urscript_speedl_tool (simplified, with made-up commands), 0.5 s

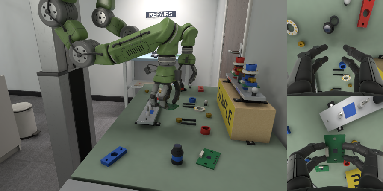R 75 269 664, 0 100 -1, 57 1 82, 38, tips 18 -29 132, 18 24 129, -18 29 131, -18 -29 131. L 228 279 1065, -1 100 0, 98 1 -21, 38, tips 19 27 147, 18 -27 147, -18 -27 146, -18 27 147. Base. Camera 366, -1 33 95, 100 2 0

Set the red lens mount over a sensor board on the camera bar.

right: speedl(in_tool([0.139, 0.060, 0.001, -0.01, 0.02, 1.74]), a=5)
right: rq_move(181)
right: set_thumb([0.000, 0.000, 0.000])
right: set_index([0.000, 0.000, 0.000])
right: set_middle([0.000, 0.000, 0.000])
right: set_ring([0.000, 0.000, 0.000])
left: speedl(in_tool([0.162, 0.144, 0.061, 0.01, -0.01, 0.05]), a=5)
left: rq_move(177)
left: set_thumb([0.000, 0.000, 0.000])
left: set_index([0.000, 0.000, 0.000])
left: set_middle([0.000, 0.000, 0.000])
left: set_ring([0.000, 0.000, 0.000])
set_base([0.000, 0.000, 0.000])
